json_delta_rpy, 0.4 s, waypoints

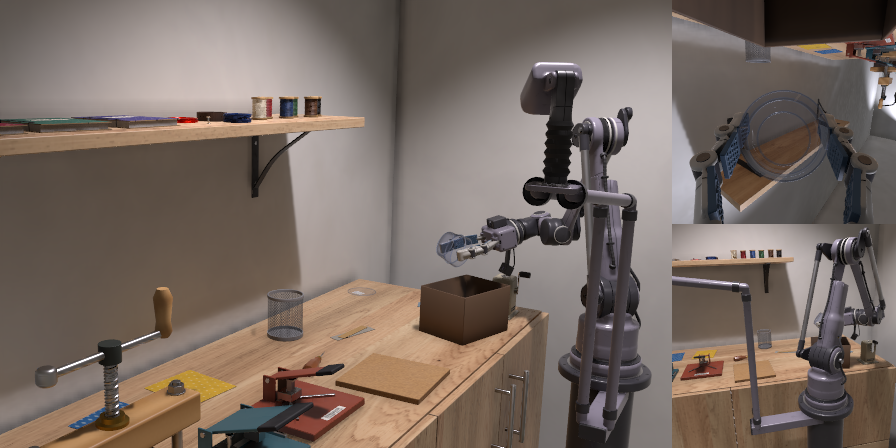R 369 -128 194, 61 76 -23, -78 63 0, 69. Camera -240 1433 566, 50 -84 -19, -86 -51 2

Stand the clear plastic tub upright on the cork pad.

{"arm": {"position": {"x": -1.9, "y": 26.4, "z": 0.0}, "rotation": {"roll": -12.3, "pitch": 9.5, "yaw": 2.3}, "grip": 0.54}}
